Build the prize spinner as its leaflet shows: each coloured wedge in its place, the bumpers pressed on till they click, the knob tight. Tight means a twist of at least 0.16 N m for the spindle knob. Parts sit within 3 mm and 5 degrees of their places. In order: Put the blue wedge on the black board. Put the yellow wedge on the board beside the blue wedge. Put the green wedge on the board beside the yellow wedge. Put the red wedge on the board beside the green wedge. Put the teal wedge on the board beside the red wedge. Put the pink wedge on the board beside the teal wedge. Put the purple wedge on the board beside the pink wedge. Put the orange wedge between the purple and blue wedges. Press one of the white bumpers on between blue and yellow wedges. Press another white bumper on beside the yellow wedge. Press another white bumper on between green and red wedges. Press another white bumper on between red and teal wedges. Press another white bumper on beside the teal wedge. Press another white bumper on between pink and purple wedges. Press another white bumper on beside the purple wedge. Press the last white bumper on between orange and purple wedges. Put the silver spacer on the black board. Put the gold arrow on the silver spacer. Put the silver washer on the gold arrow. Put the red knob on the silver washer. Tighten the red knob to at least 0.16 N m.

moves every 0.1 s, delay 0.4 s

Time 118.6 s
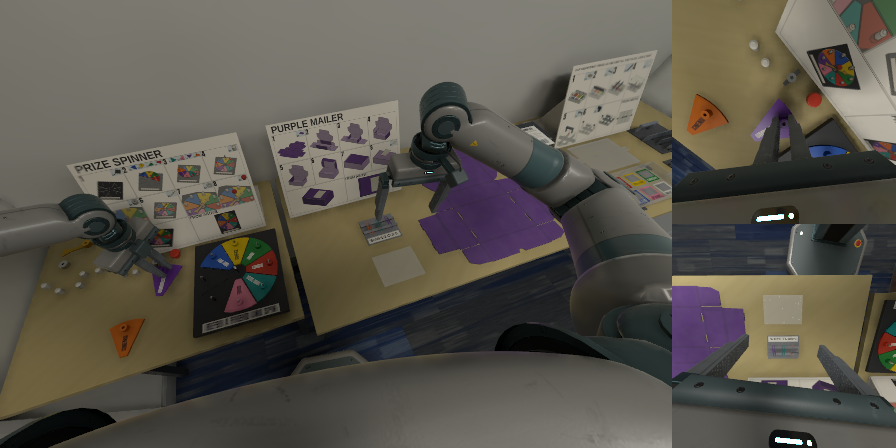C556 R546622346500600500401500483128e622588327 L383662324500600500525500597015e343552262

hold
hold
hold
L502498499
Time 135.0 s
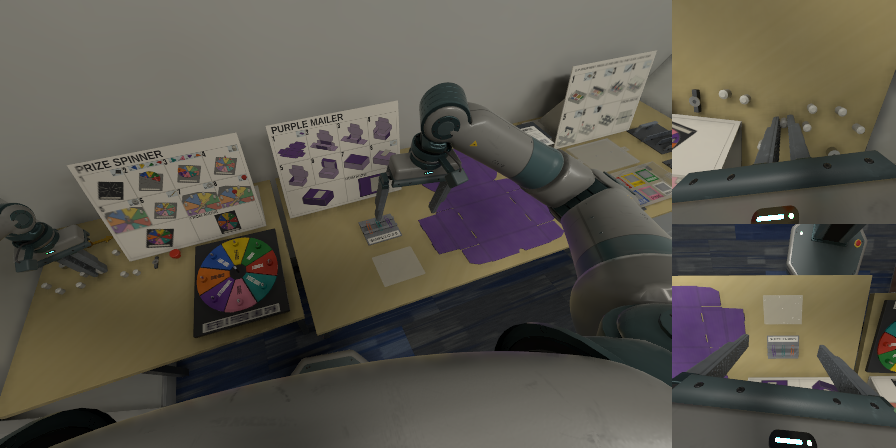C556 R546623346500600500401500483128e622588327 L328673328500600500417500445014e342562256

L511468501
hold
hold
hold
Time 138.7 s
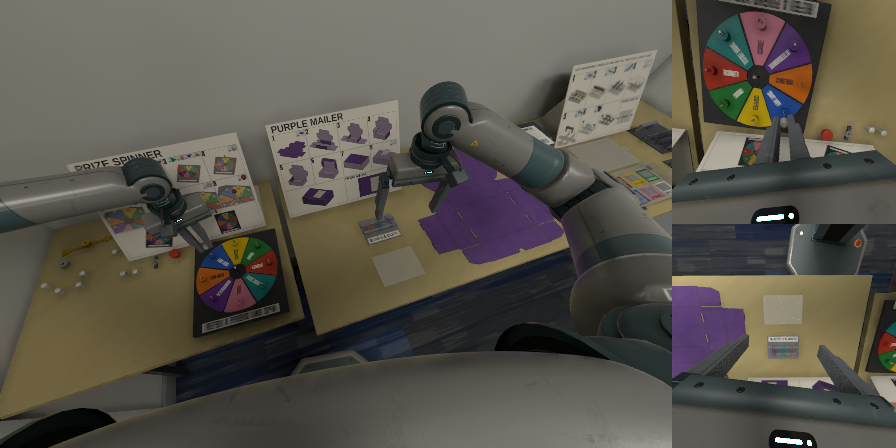C556 R546622346500600500401500483128e622588327 L411654339500600500416500446014e353559283

L501518497
L501516498
L500514498
L501513499
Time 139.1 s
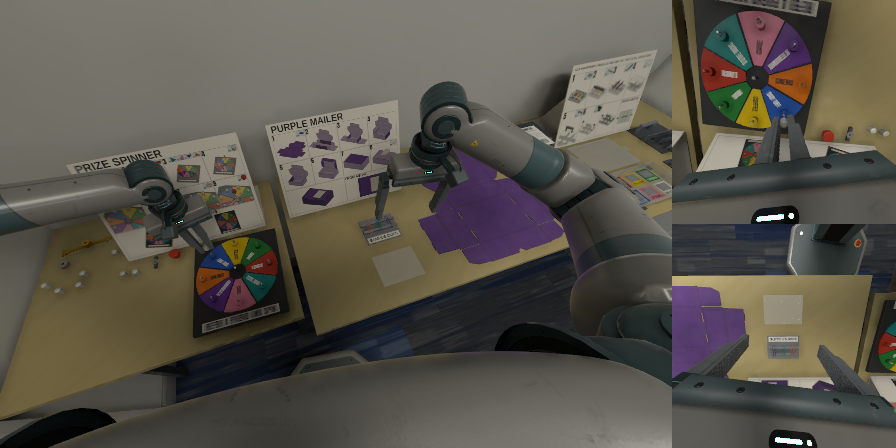C556 R546622346500600500401500483128e622588327 L411656338500600500416500446014e353560283

L501512499
hold
hold
hold
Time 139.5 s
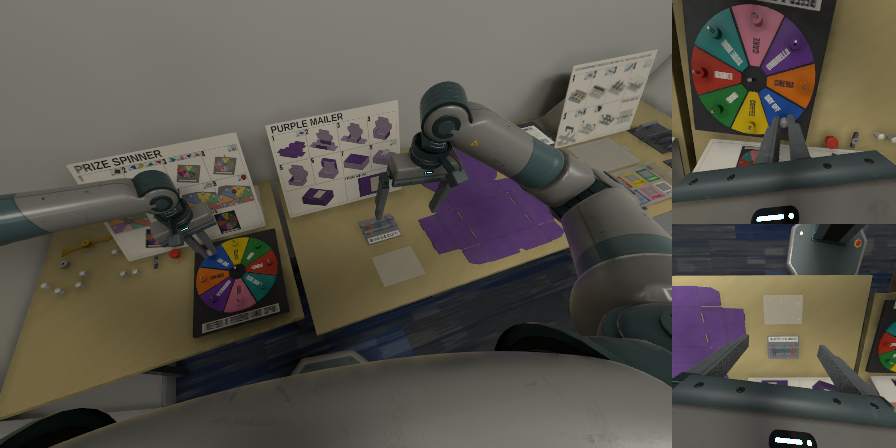C556 R546622346500600500401500483128e622588327 L411662338500600500416500446014e354563283

hold
L500501499
L500498499
hold
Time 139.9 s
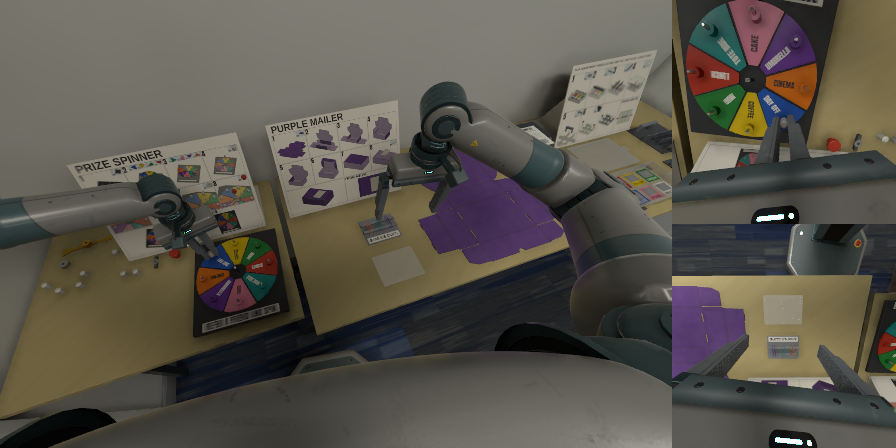C556 R546622346500600500401500483128e622588328 L411664338499600500416500446014e354565284

L501497499
hold
hold
hold
L501497499500500500515
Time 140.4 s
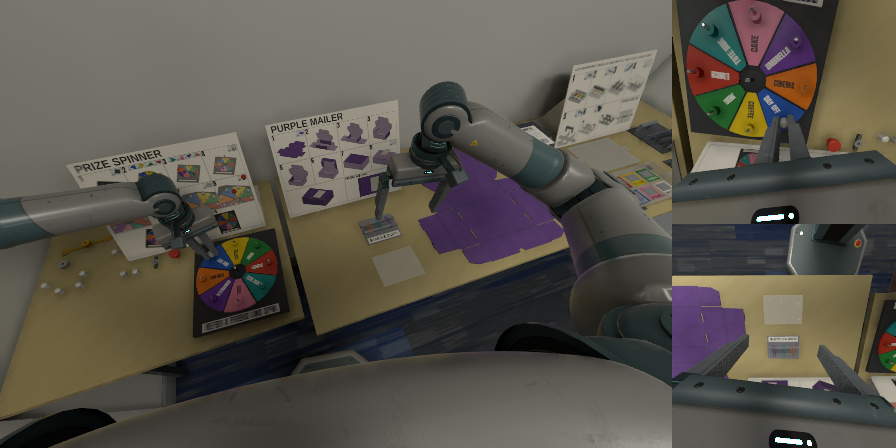C556 R546622346500600500401500483128e622588327 L411664338500600500416500446014e354565284

L501497499500500500514
hold
L500499499
L499493499
L497482499e497488499
L483473496500502500500
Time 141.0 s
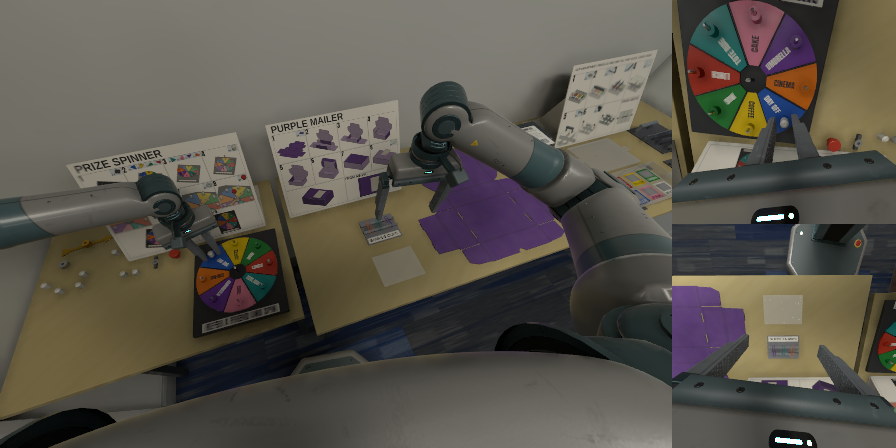C556 R546622346500600500401500483128e622588327 L412664338500600500416500446029e354565284

L462473492500506500500
L440480487500510500494
L426489484500513499500
L419496483500515499500e477486450
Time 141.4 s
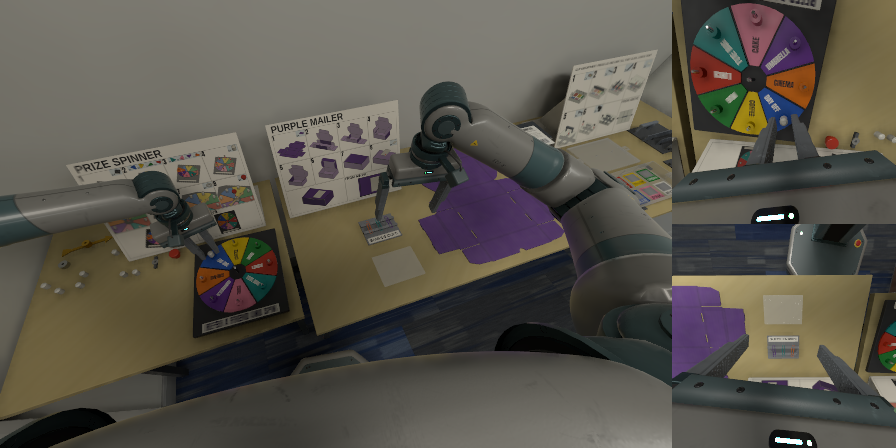C556 R546622346500600500401500483128e622588327 L410660338500600500415500447028e353562282

L418501483500516500500
L420507484500516500500
L424516484500515501500
L435523486500512501500
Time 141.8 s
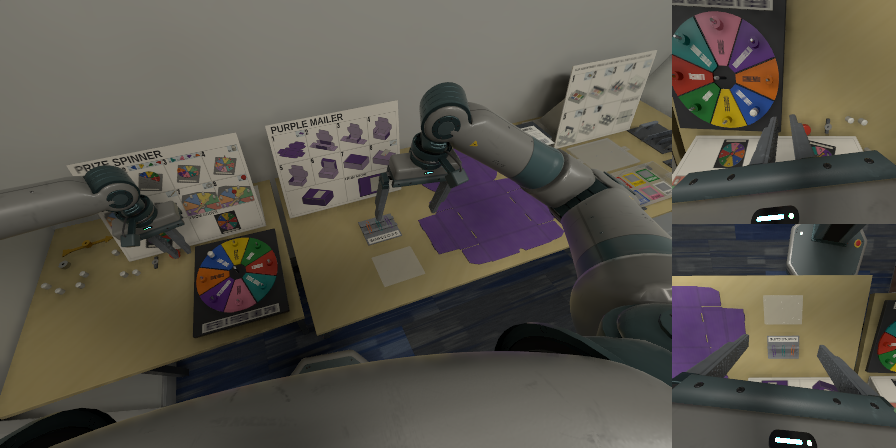C556 R546623346500600500401500483128e622588327 L392655334500600500410500456022e347558272

L450526489500508501500
L468521492500505501500
L483513496
hold
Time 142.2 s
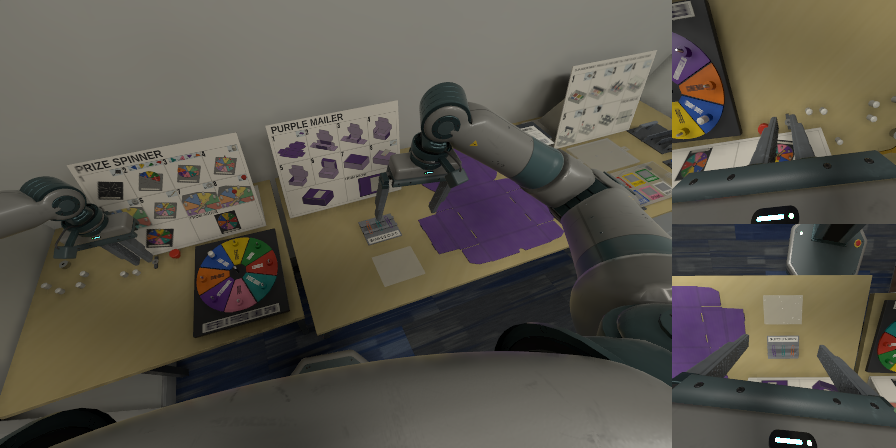C556 R546623346500600500401500483128e622588327 L364659329501600500403501474022e341555255

L499500499
hold
hold
L501509499
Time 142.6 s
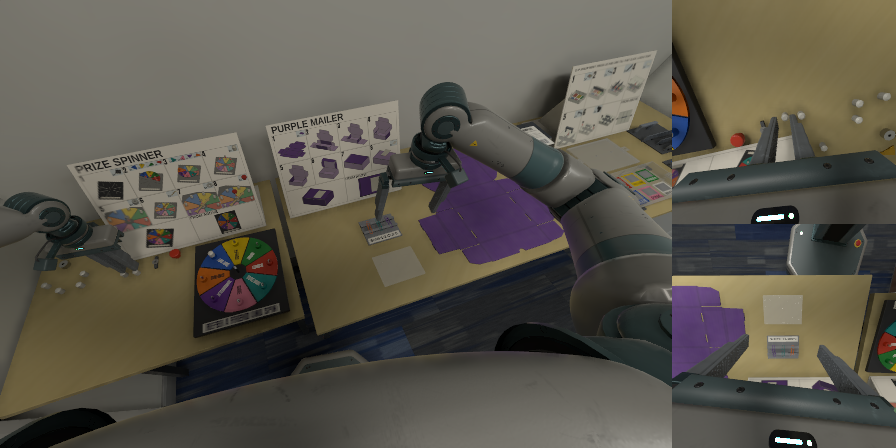C556 R546623346500600500401500483128e622588327 L356665327501600500402501478022e341557253

L501518499
L501523499
L501520500e504506511
L501512499
L501505500501500500478
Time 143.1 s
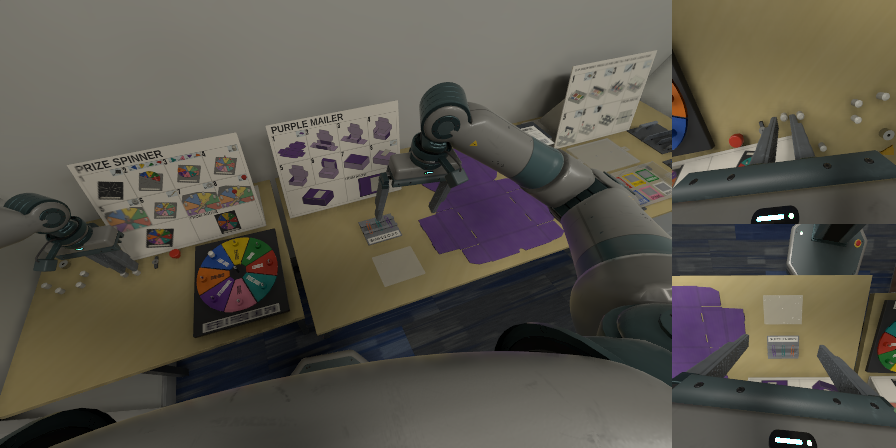C556 R546623346500600500401500483128e622588327 L355666327500600500402500478022e341557253

hold
hold
hold
L501496499
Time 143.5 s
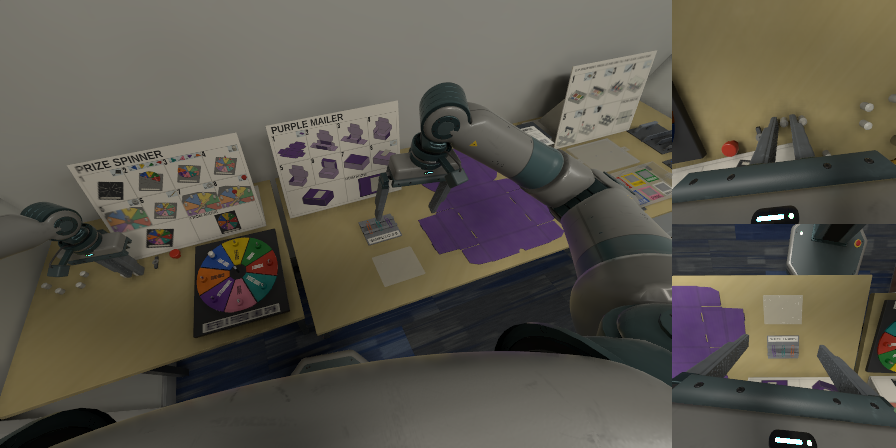C556 R546623346500600500401500483128e622588327 L355673327500600500402500478022e342560256

L501483499
L502468500
L507457501
L511457502
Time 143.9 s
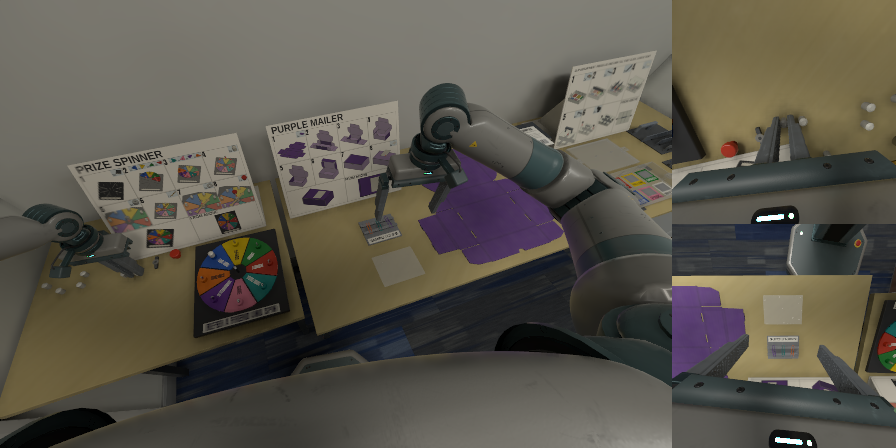C556 R546623346500600500401500483128e622588327 L355674327500600500402500478014e342560256

L510469502
L507483501
hold
hold
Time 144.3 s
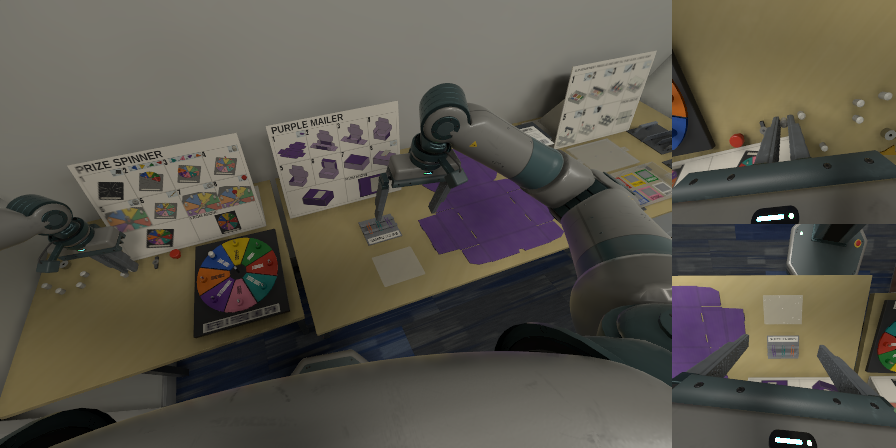C556 R546623346500600500401500483128e622588327 L356664327500600501402500478014e341557253

hold
hold
L513494504
L528490509
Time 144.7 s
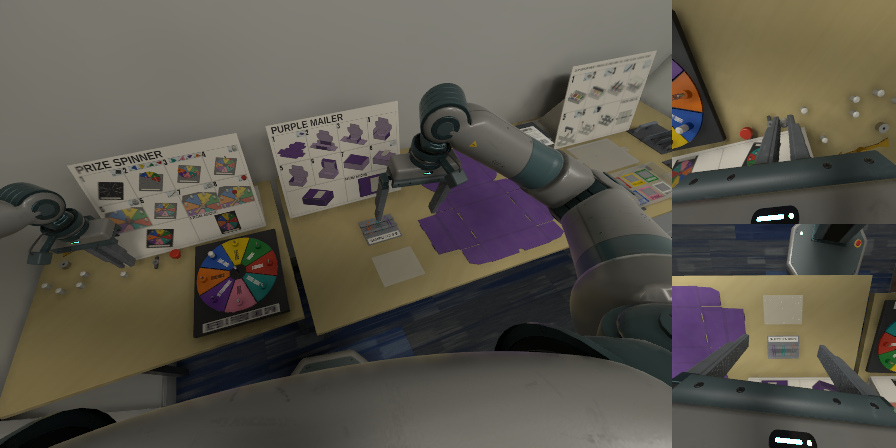C556 R546623346500600500401500483128e622588327 L358659328500600500402500478014e340555252

L550487516e508500530
L567486521500499500500e512500541
L579489525
L583493526
L585497527500499500500
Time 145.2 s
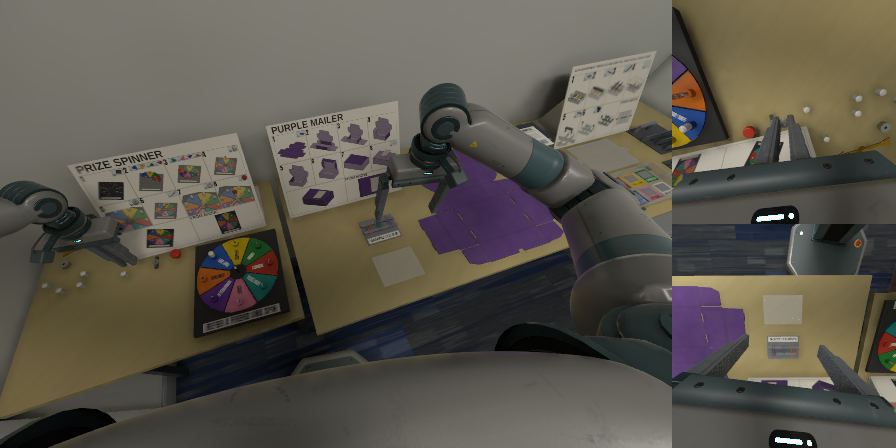C556 R546623346500600500401500483128e622588327 L361658329500600500402500478014e341555254

L585499526e533511564
L585500527500499500500e538508566
L581500526
L569501522
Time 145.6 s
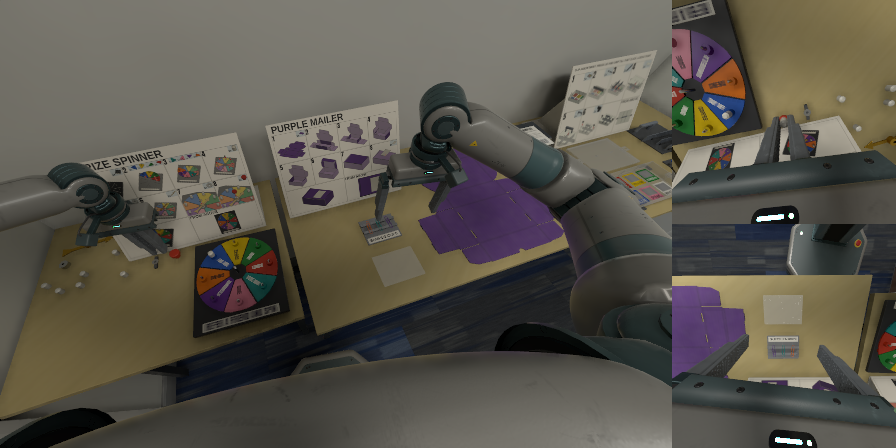C556 R546623346500600500401500483128e622588327 L384654337500600500403500477014e345555267

L554501516
L533501509
hold
hold
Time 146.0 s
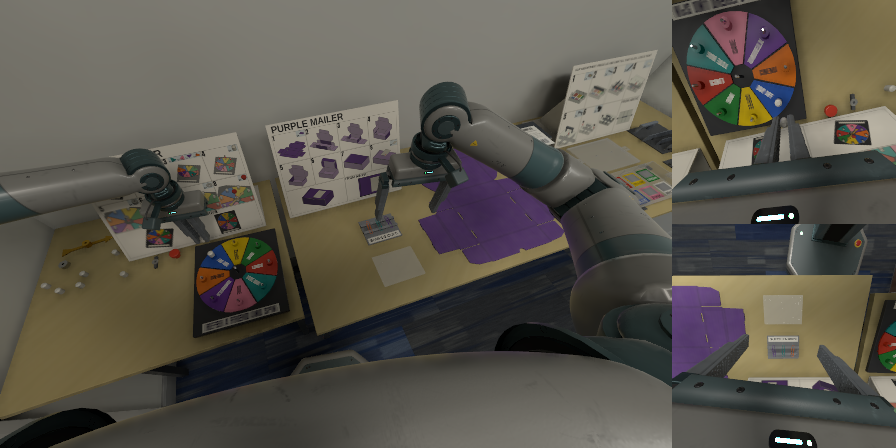C556 R546622346500600500401500483128e622588327 L411654346499600500403499476014e356558288

hold
hold
hold
hold
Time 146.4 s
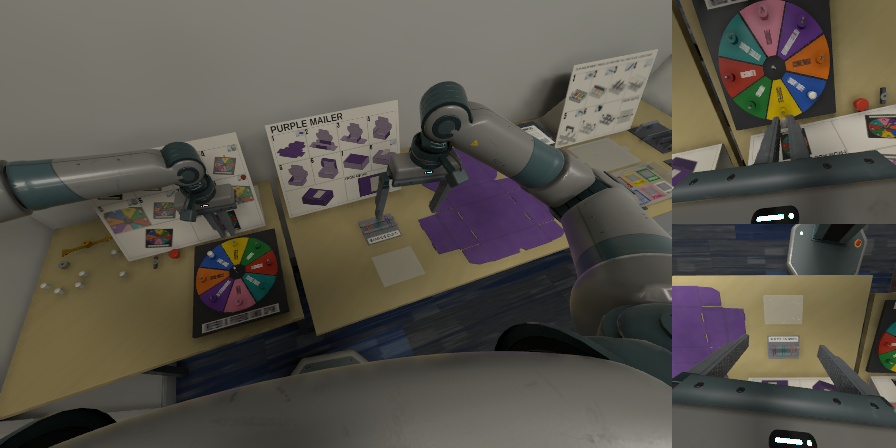C556 R546622346500600500401500483128e622588327 L425654350499600500403499476014e363560298

hold
L499500499
hold
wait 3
L500507496
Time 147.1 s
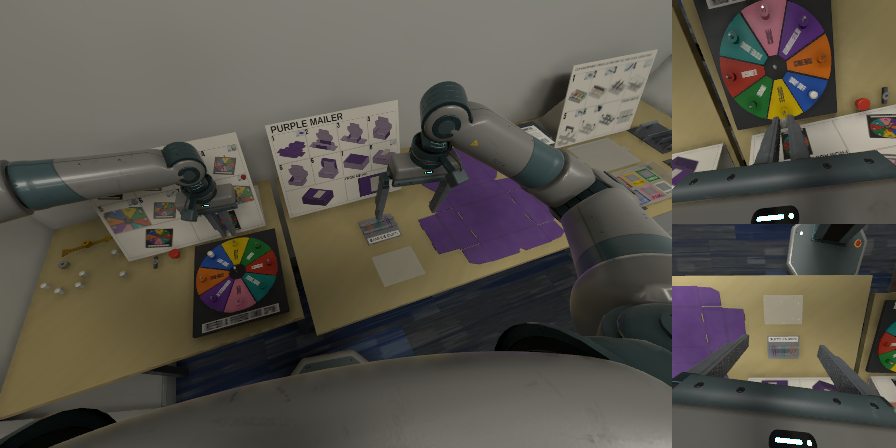C556 R546622346500600500401500483128e622588327 L425654350500600500403500476014e363560298

L501515494
L501519494
L501518496
L501515498
L500514498
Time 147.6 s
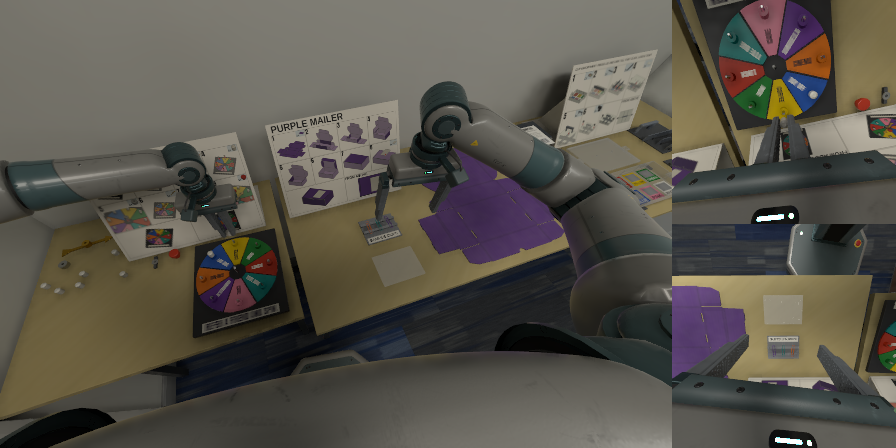C556 R546622346500600500401500483128e622588327 L425655350500600500403500476014e363560298

L500513498
L500512499
L500508499
hold
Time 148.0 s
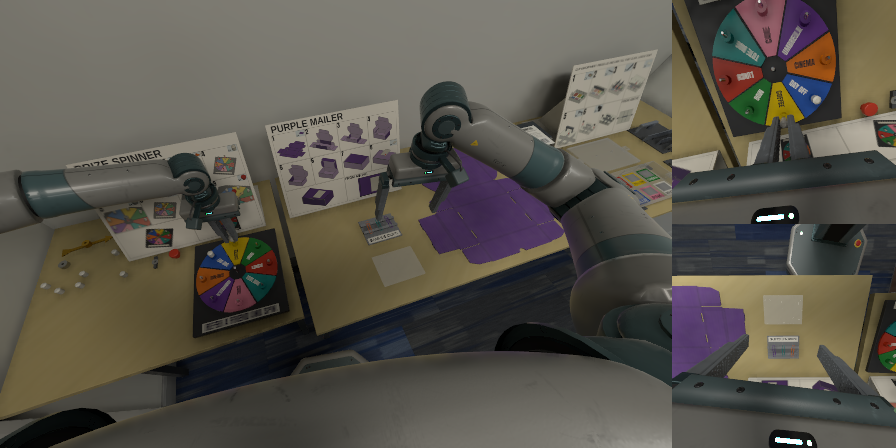C556 R546622346500600500401500483128e622588327 L425662349500600500403500476014e364565297

hold
hold
L500501499
L500498499e501497502
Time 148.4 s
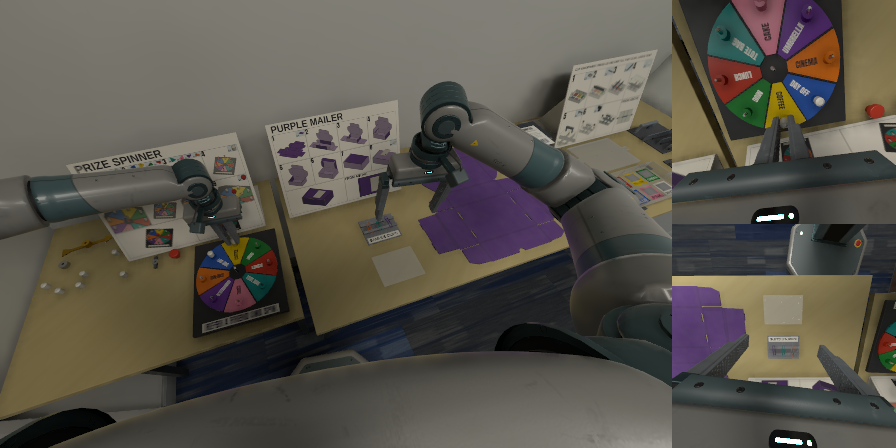C556 R546622346500600500401500483128e622588327 L425664349500600500403500476014e365566298

Le500496501
L500497499
hold
hold
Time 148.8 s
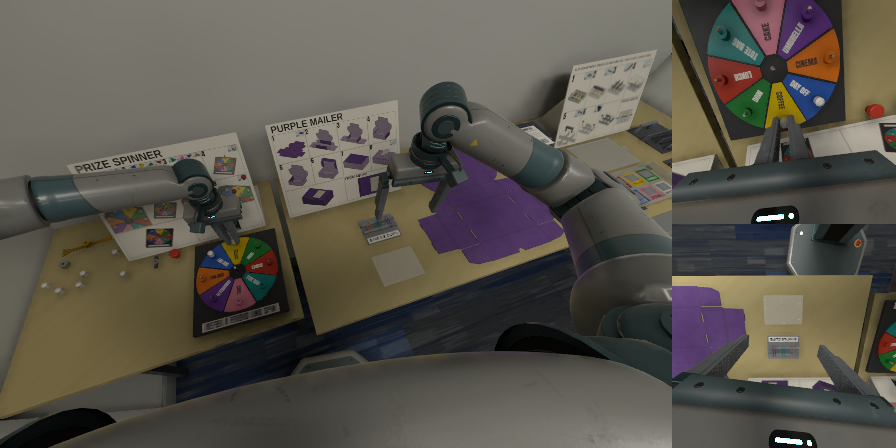C556 R546622346500600500401500483128e622588328 L425664349500600500403500476014e365566298

hold
L500497499500500500515
L500497499500500500514
hold
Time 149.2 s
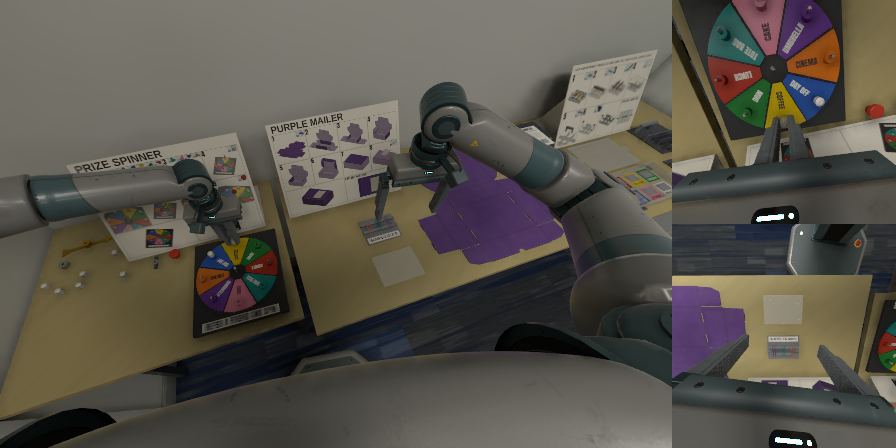C556 R546623346500600500401500483128e622588327 L425664349500600500403500476014e365565298

hold
L499494498
L497482498
L484474494
L464474488
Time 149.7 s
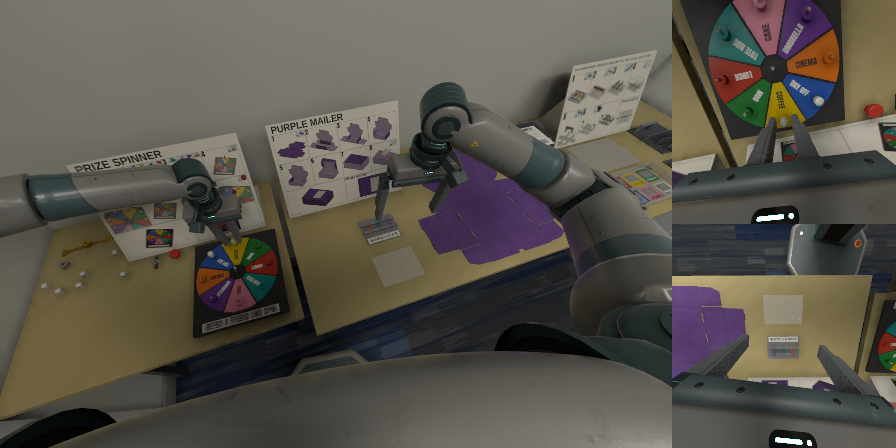C556 R546623346500600500401500483128e622588327 L425664349500600500403500476028e365565298

L443481482500500500503
L430489478e464486451
L424495476500500500496e465486447
L422498476e469488447
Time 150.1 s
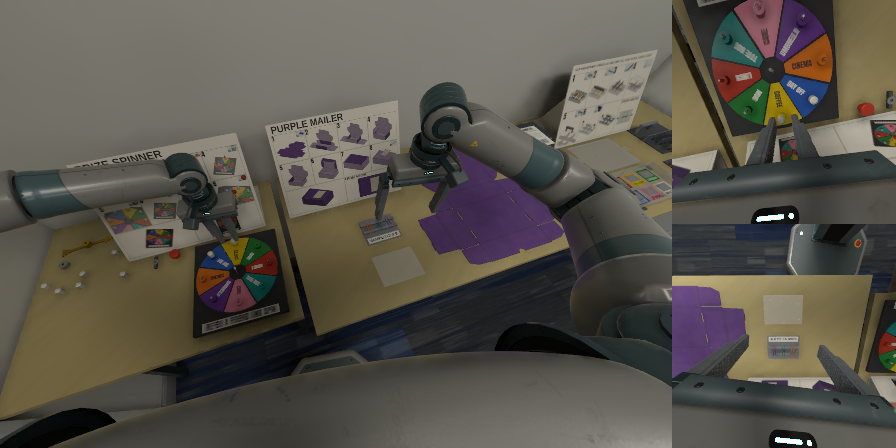C556 R546623346500600500401500483128e622588327 L423659348500600500403500476028e363563296

L422499476e473489448
L422499476
L422500475
L422502476
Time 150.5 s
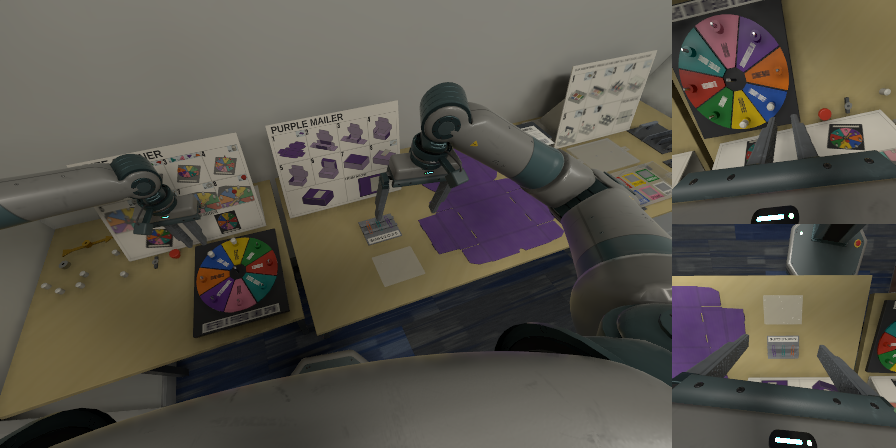C556 R546622346500600500401500483128e622588327 L401655341500600500403500476027e352558282

L425508476
L428516478
L439523480
L453525485
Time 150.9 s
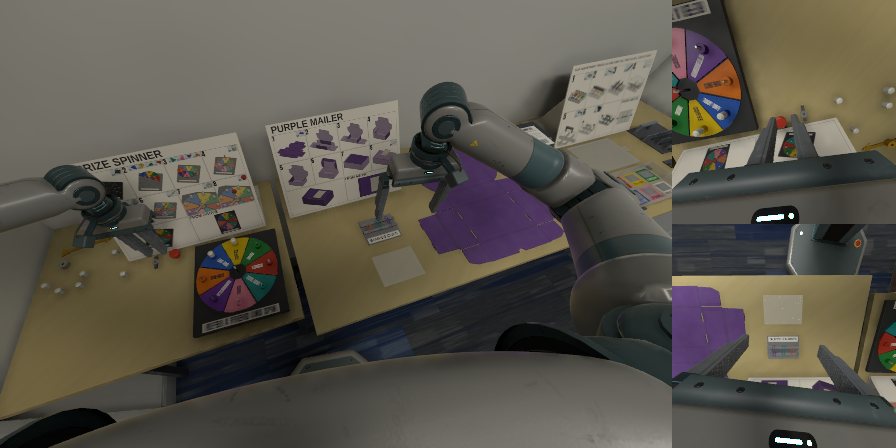C556 R546622346500600500401500483128e622588327 L375655334500600500403500476027e343555264

L470520490e500505498
L484512494e500500500
hold
hold
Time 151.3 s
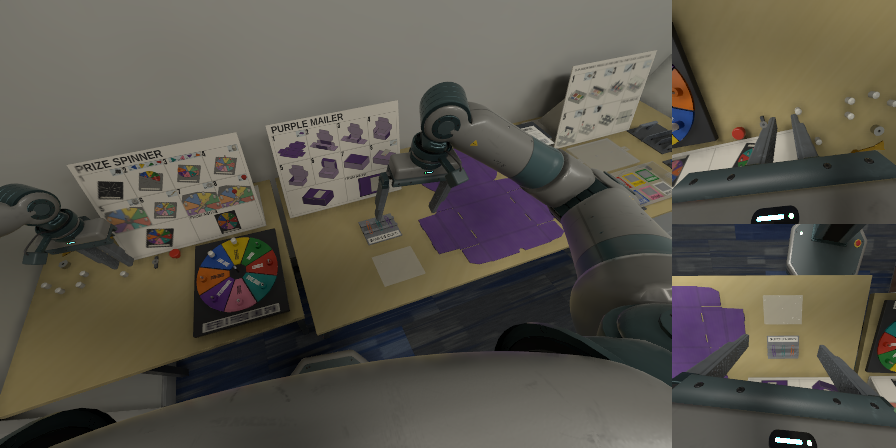C556 R546622346500600500401500483128e622588327 L353661327500600500403500476027e340555252

hold
hold
hold
hold
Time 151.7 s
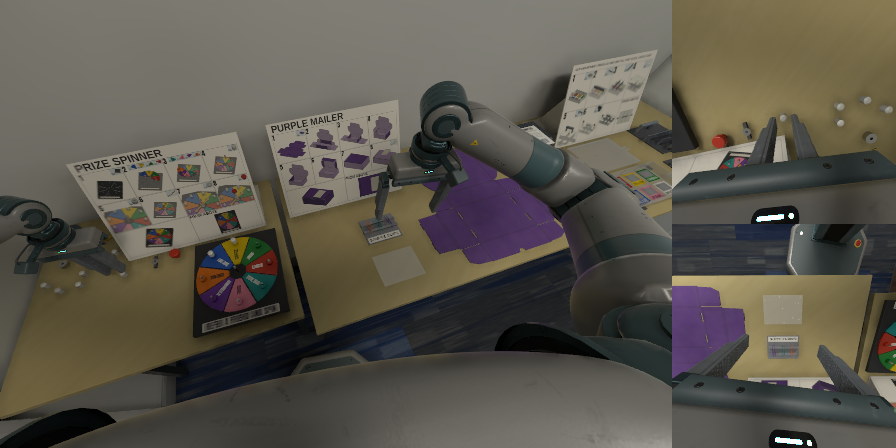C556 R546622346500600500401500483128e622588327 L347665325500600500403500476027e340555251

L502498500
L503498500
hold
L502499500
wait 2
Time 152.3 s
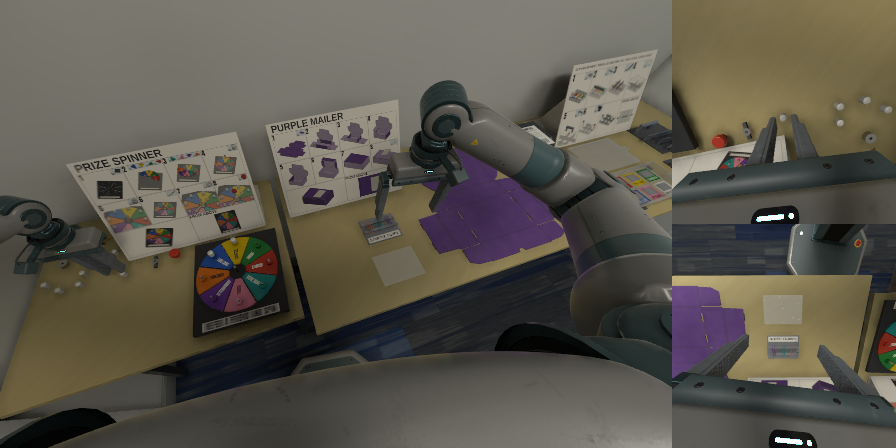C556 R546622346500600500401500483128e622588328 L347665325500600500403500476027e340555251

hold
L500509499
L500518499
L500523499500500499500
L500520499
L501512499
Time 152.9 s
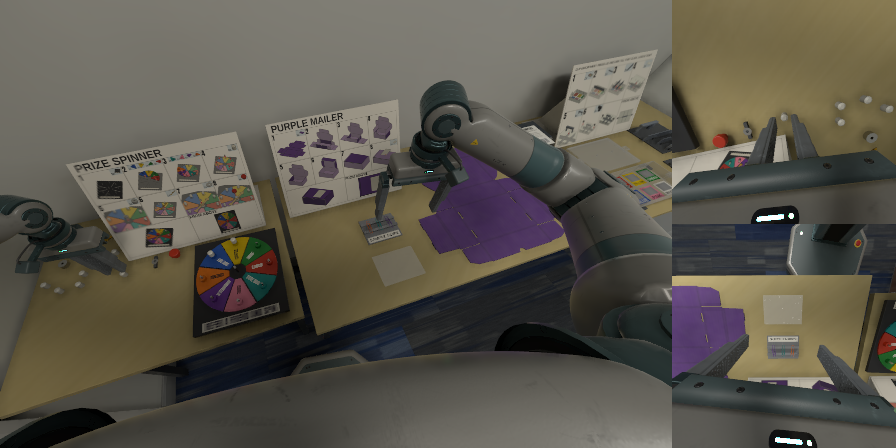C556 R546622346500600500401500483128e622588328 L347665325500600500403500476027e340555251

L501505499501499500473
hold
hold
hold
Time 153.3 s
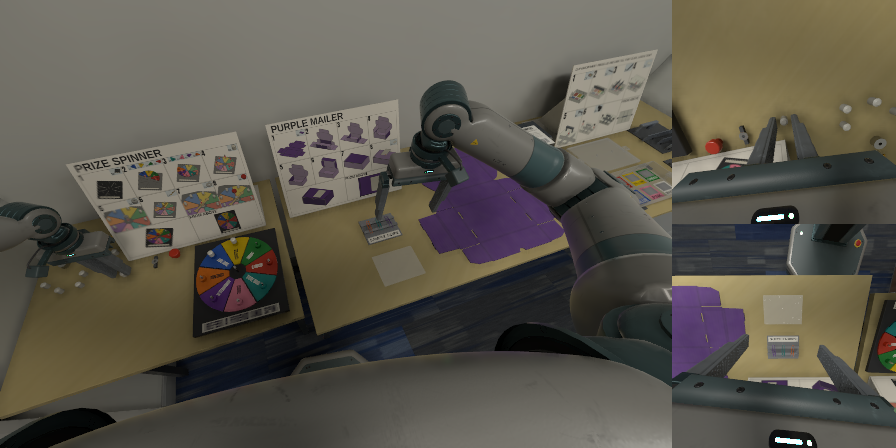C556 R546622346500600500401500483128e622588328 L347671325501600500403501476027e341558253

L501496499
L501483499
L502468500
L507457501
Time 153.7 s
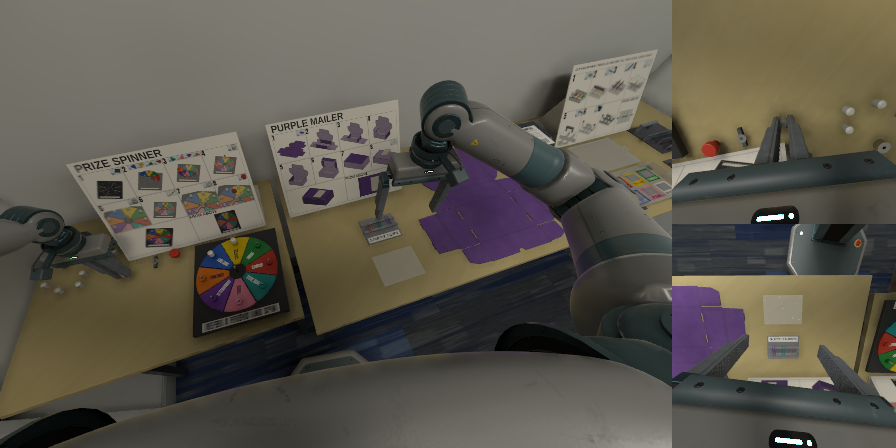C556 R546622346500600500401500483128e622588328 L347673325501600501403501475013e341559253

L511457502
L511469501
hold
hold
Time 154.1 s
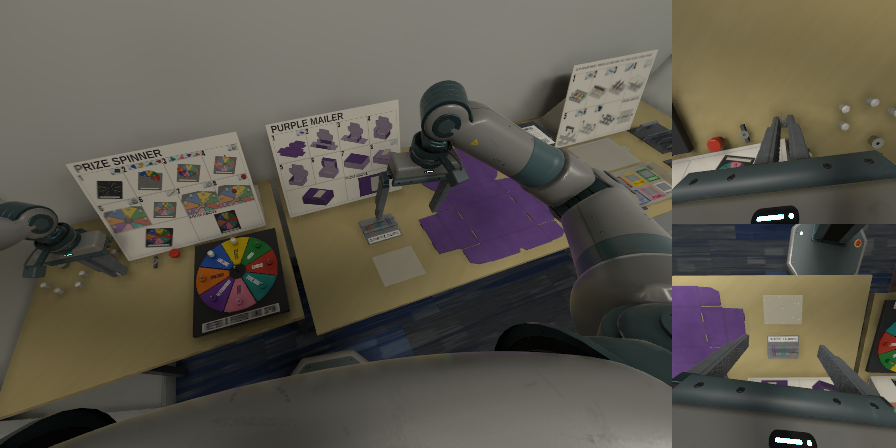C556 R546622346500600500401500483128e622588327 L347667325501600501403501475013e340557252

hold
hold
hold
L513494502
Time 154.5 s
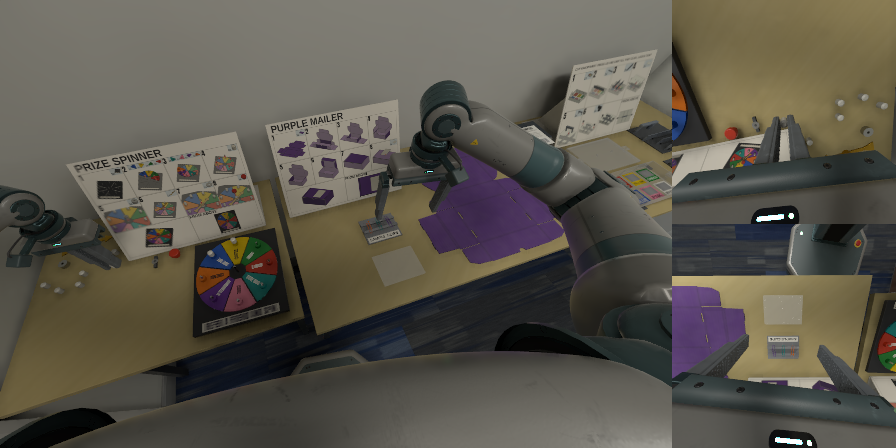C556 R546622346500600500401500483128e622588328 L350658326501600501403501475013e339554249

L528490505
L549486511e505498522
L565486514e508498532
L577489517499501500500
L582493518
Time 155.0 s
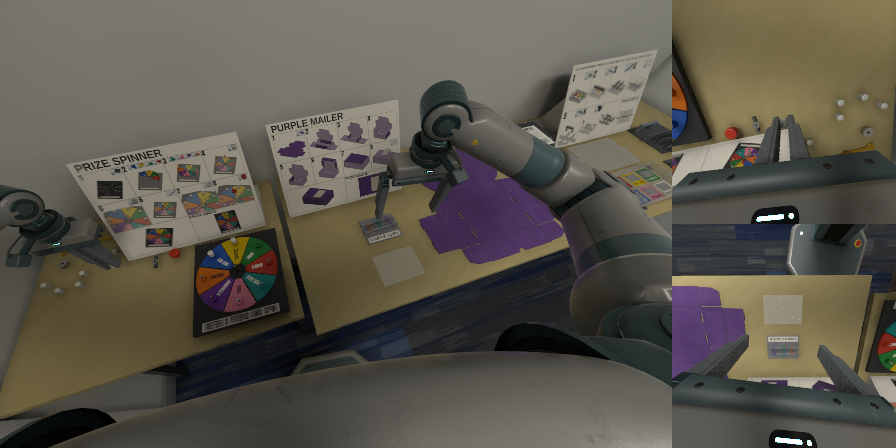C556 R546622346500600500401500483128e622588328 L350657326501600501403501475013e339554249

L584497518
L585498518e523509556
L585499518e527507559
L585498519
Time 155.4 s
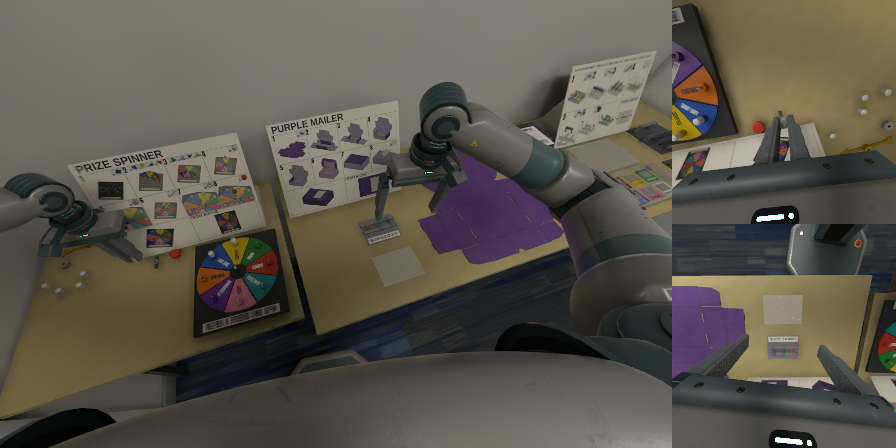C556 R546623346500600500401500483128e622588327 L372654331500600500403500476013e342554260

L585499518500500500500
L585499518
L583500518
L579500517e548511556
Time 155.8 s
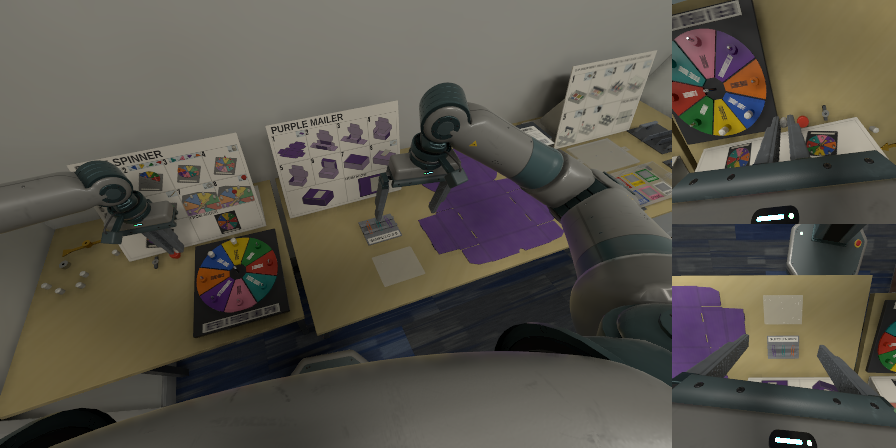C556 R546623346500600500401500483128e622588327 L396654337500600500403500476013e348556273

L568501514e543509546
L552502510e537507536
L532501506
hold
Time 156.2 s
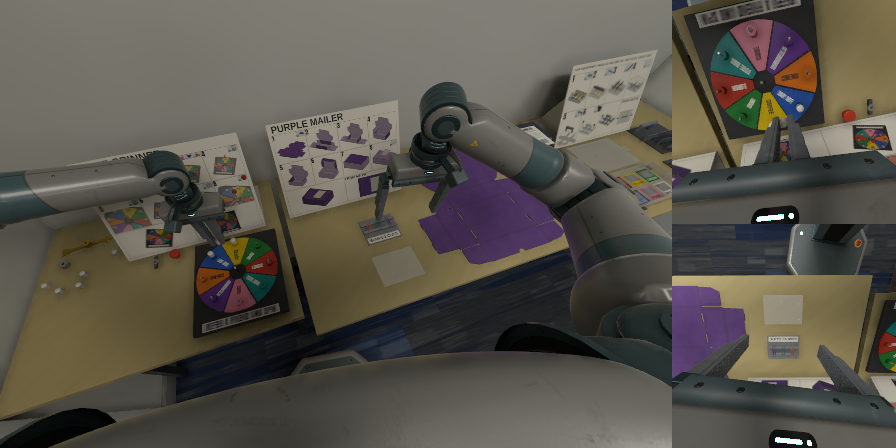C556 R546622346500600500401500483128e622588327 L423654343500600499403499476013e360560293

hold
hold
hold
hold
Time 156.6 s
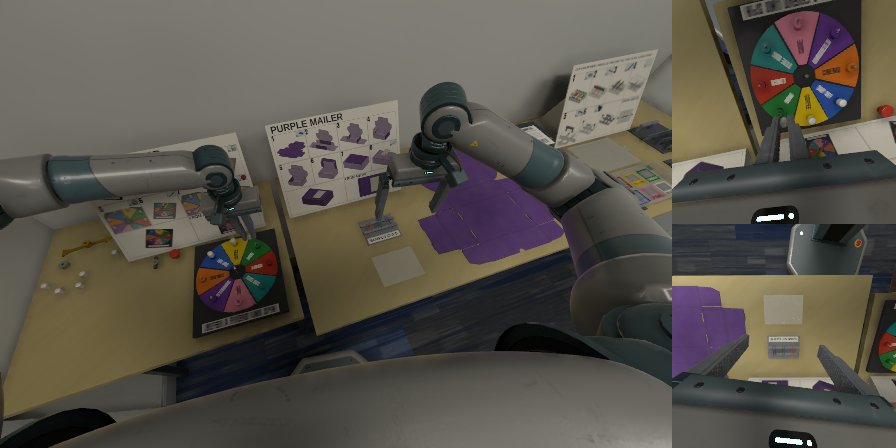C556 R546623346500600500401500483128e621588327 L442654348500600499403499476013e372562306

hold
hold
L499500498
hold
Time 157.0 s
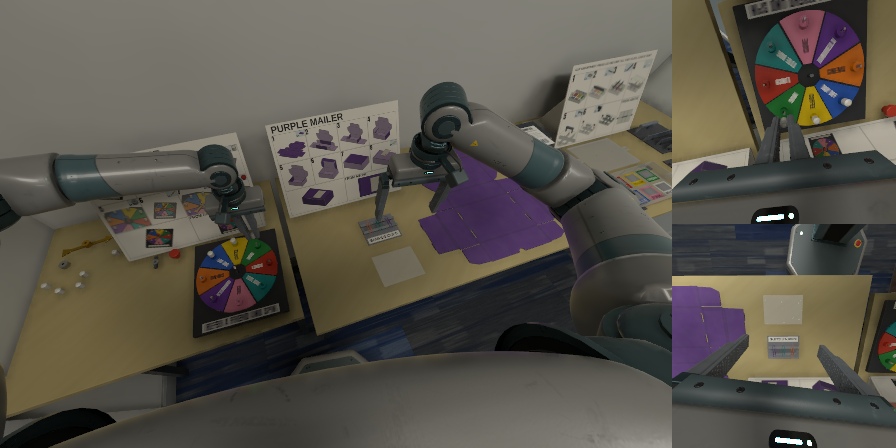C556 R546622346500600500401500483128e622588327 L443654348500600500403500476013e373562307

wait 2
L500507497
L500515496501501501500
L500519495
L501518497
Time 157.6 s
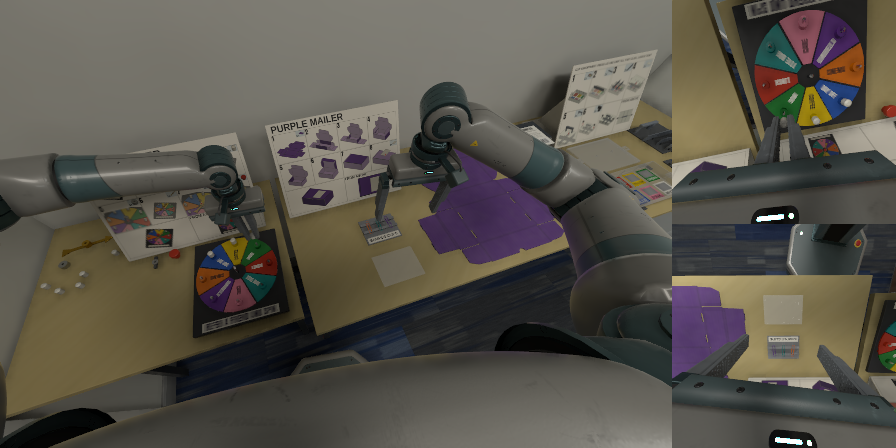C556 R546622346500600500401500483128e622588327 L443655348500600500403500476013e373563307

L501515498
L501515498
L500513499
L499512499
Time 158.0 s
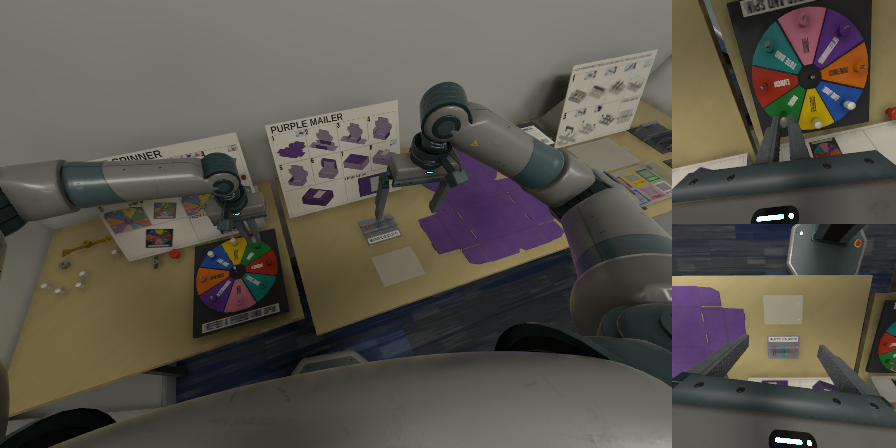C556 R546622346500600500401500483128e622588327 L443659347499600500403499477013e373565306

L499508499
hold
hold
hold
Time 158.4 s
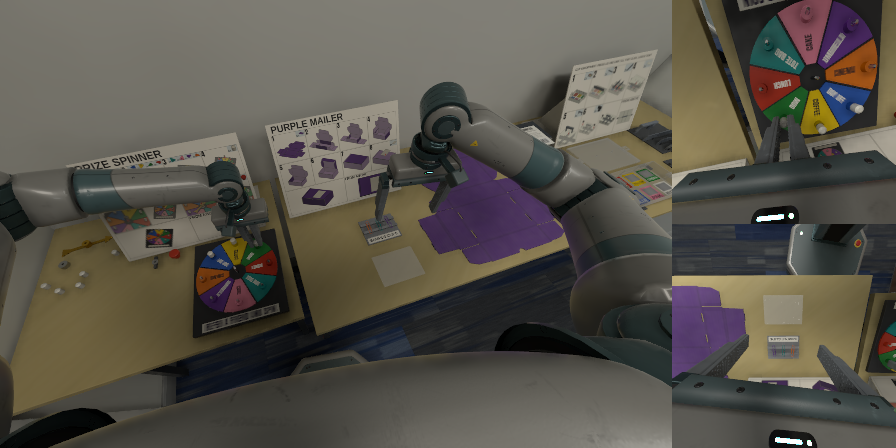C556 R546622346500600500401500483128e622588327 L443664347499600500403499477013e374568306

L499501499
L499498498
hold
L499497498
